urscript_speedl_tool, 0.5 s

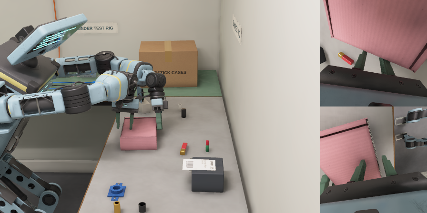R -170 746 1705, -10 100 1, -99 -10 2, 44. L -19 771 1743, 6 90 -42, 6 42 91, 35. Base. Camera 818, -1 36 93, 100 2 0

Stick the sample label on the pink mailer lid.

speedl(in_tool([0.039, -0.015, -0.061, 0.14, 0.01, 0.01]), a=5) # right
rq_move(160) # right
speedl(in_tool([0.000, 0.000, 0.000, 0.00, 0.00, 0.00]), a=5) # left
rq_move(175) # left
set_base([0.000, 0.000, 0.000])
